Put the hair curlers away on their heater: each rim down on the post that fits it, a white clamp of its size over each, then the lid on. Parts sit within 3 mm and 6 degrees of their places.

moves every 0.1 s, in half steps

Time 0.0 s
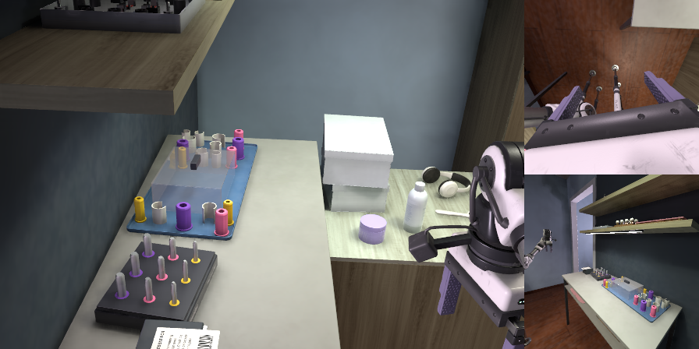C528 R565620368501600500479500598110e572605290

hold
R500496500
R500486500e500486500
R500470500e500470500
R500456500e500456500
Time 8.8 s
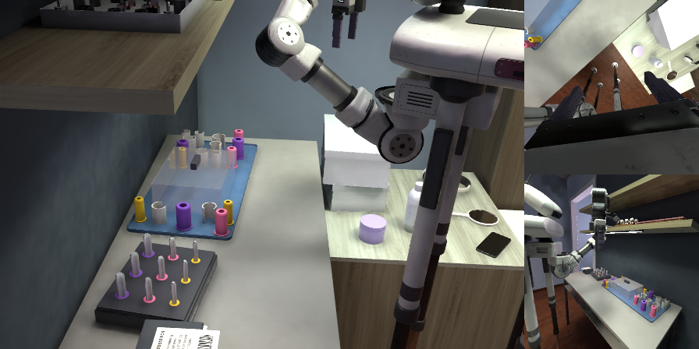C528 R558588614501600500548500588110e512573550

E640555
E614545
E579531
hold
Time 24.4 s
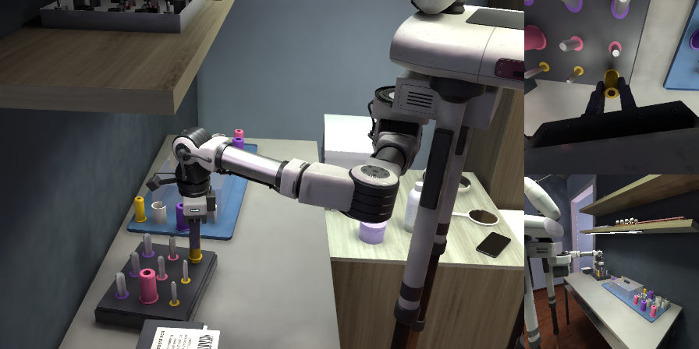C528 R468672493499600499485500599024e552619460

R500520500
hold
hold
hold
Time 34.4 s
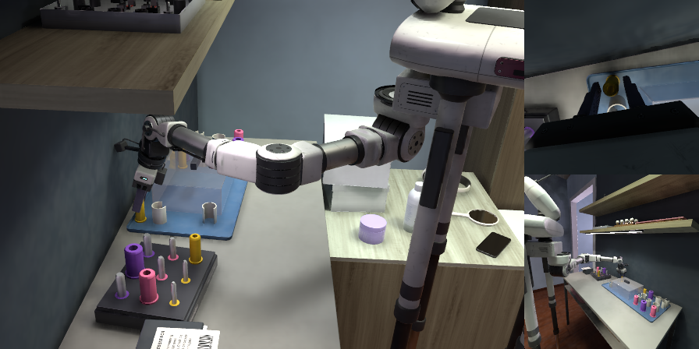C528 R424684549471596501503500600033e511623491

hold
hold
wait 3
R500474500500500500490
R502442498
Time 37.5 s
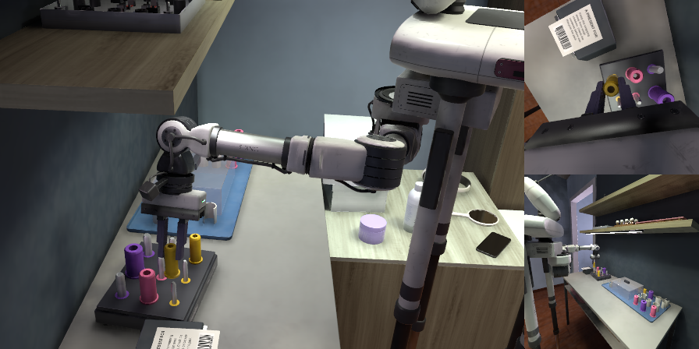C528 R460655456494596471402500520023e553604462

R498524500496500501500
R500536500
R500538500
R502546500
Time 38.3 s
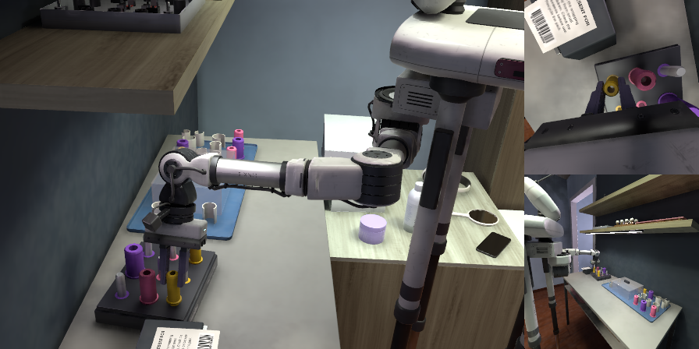C528 R461673456494595470402501520023e553611461

R498518498
hold
R500502500
hold
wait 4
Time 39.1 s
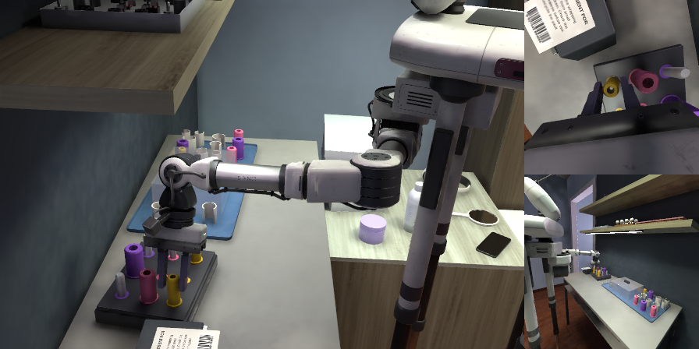C528 R461674456494595469402501520031e553612460

R500472500
R501446508
R505444548502504500500
R511466596504508499516e497484505
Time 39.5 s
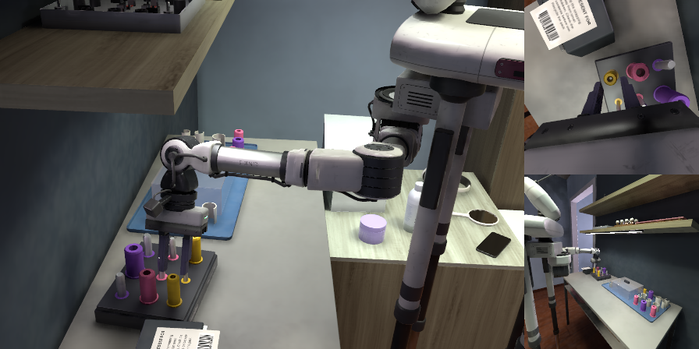C528 R461666462494595470402500522031e553608461

R513484626506510499500e489492506
R514494634506512499500e483498507
R515498636506512497500
R516502635506514497500
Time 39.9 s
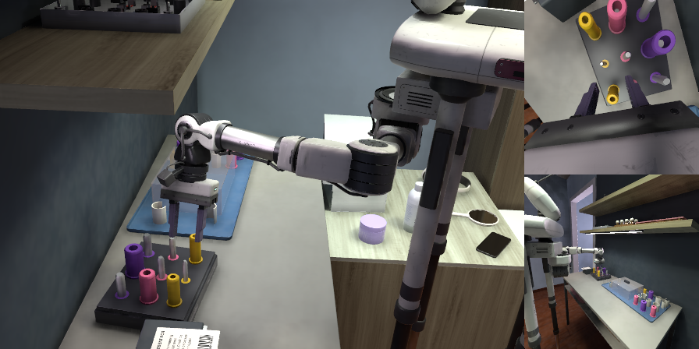C528 R464664488492596473404500529047e550607463

R515502636508514497500
R516502635508516497500
R515502636508516497500
R516502635508516497500
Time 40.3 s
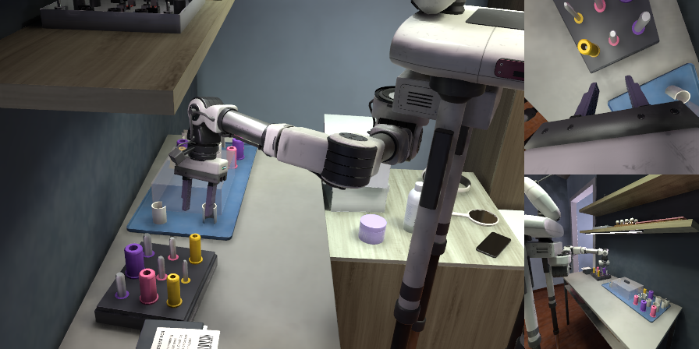C528 R467664515491597479408501540047e541606467

R515500636509516496500
R516500635509518496500
R516500635509518496500
R516502635508518497500
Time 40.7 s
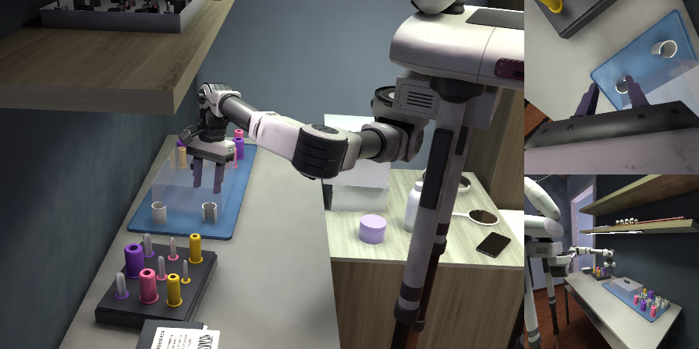C528 R471664542492599485413500550047e529606476

R515502636508518497500e428508564
R516502635508518497500e429510570
R516500633509518494500e432510575
R516500633507518495500e435508581
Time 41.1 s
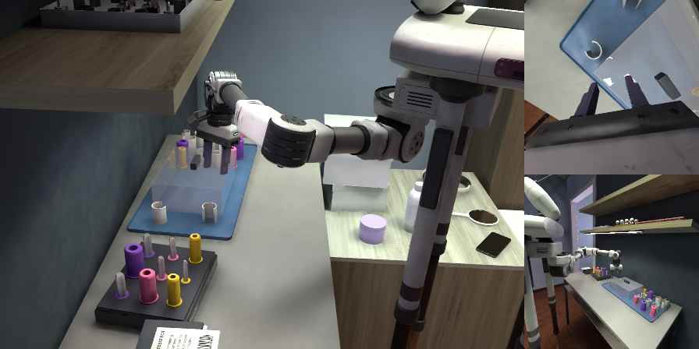C528 R473664566493599490420500559047e515607489

R516500633507518495500
R516500635507516495500
R516498635507516495500
R516500635506516497500
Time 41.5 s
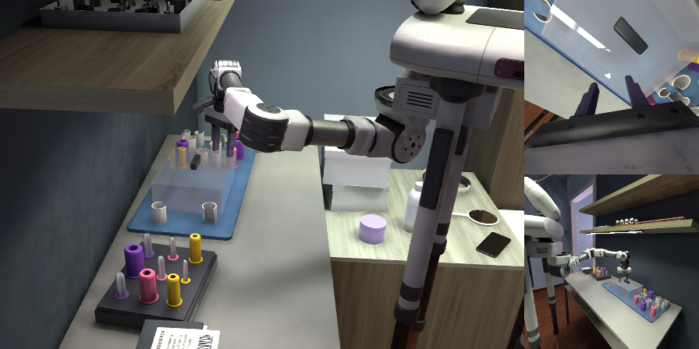C528 R477664596496600495428501569047e503608509

R516502633506514497500
R516506633506514497500
R516516631505512495500
R516532621506512497500
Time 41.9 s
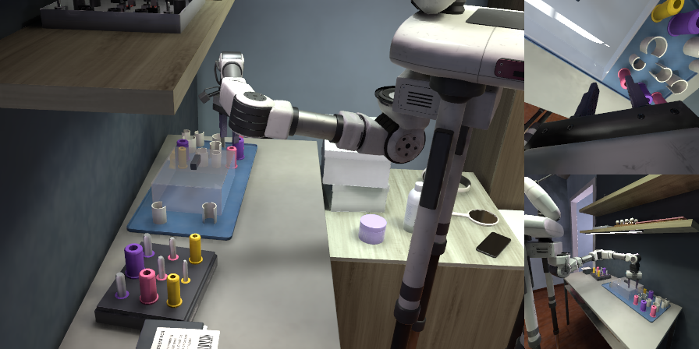C528 R480666622499600498434501576047e496610532

R512548587504510497500
R505552550504506499500
R501536518
R499514504
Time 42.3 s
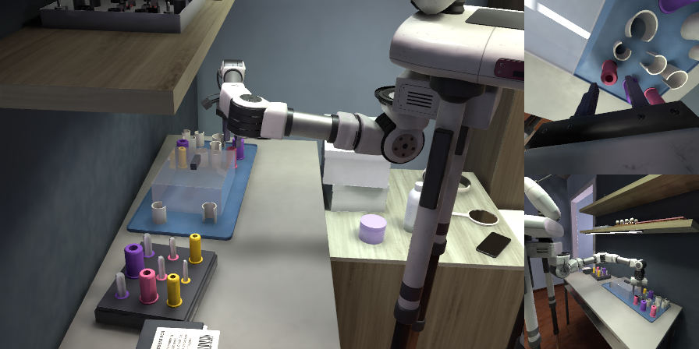C528 R482675632500600500437500578047e495615542

hold
hold
R499510494
R496524491
R496538491
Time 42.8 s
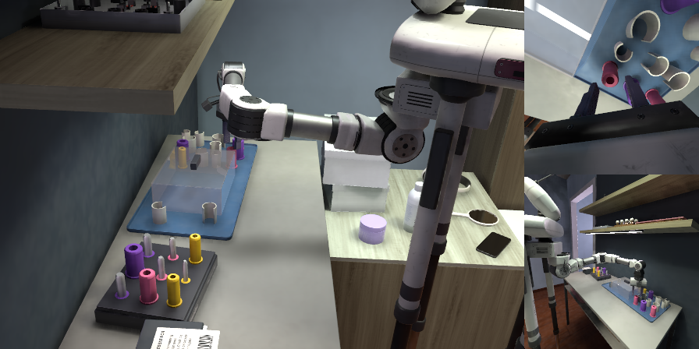C528 R482677631500600500437500578047e495616541

R497544496500500500476
R500536500
R500524500
R500510500
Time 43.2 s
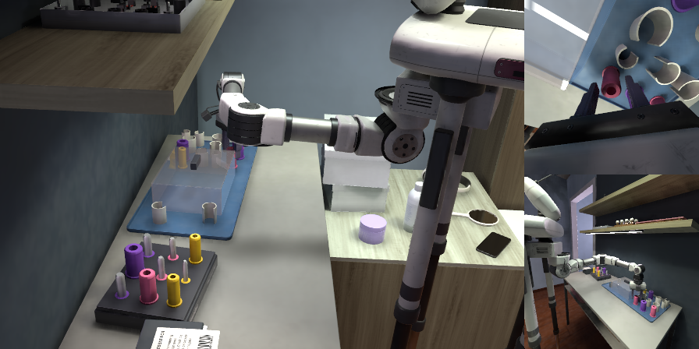C528 R481684631500600500437500578047e494619541

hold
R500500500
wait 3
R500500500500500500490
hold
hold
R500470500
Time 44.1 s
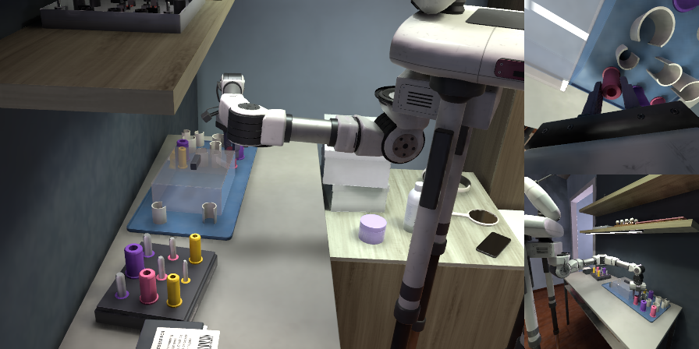C528 R481684630500600500437500578031e494620541

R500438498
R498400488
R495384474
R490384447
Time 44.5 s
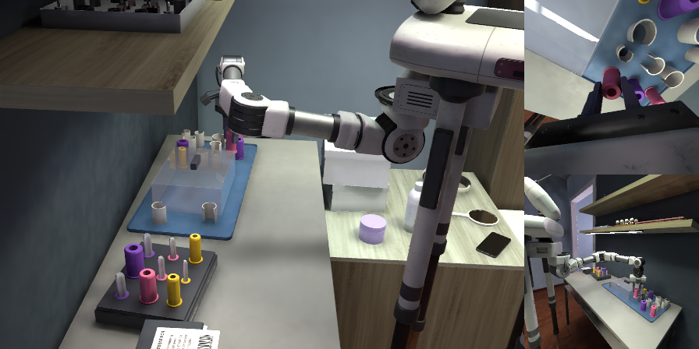C528 R481667628499600501437499578032e496611539

R487402419
R480436392e520480407
R475464376
R474488367
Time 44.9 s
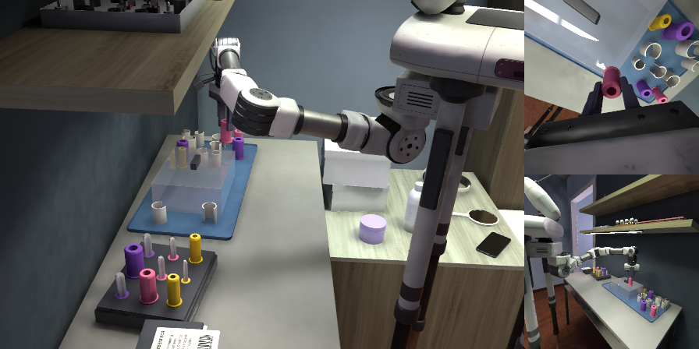C528 R477653609499600501437499578031e499605521

R475498364
R475502364
R473502365
R473500365
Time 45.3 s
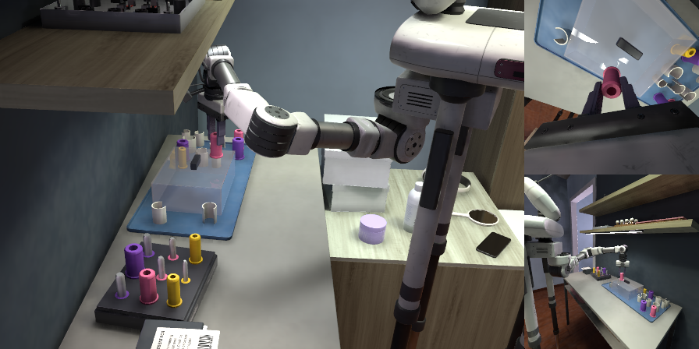C528 R472652582500600501437499578031e508607500

R473500365498500500500
R474500367
R474500367e562494430
R475500364e568478437
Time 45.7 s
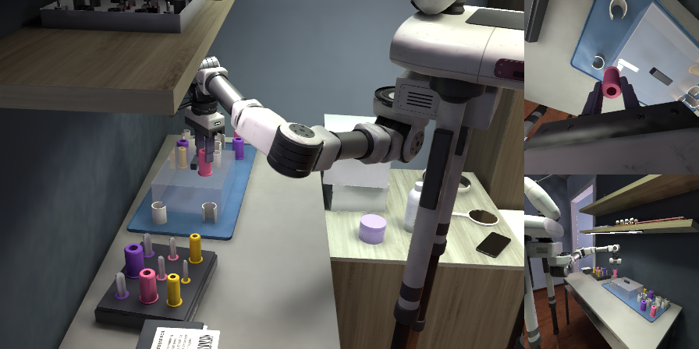C528 R467652555500600501438499578031e520609483

R475500364e565484443
R473500365
R474500367
R474500367
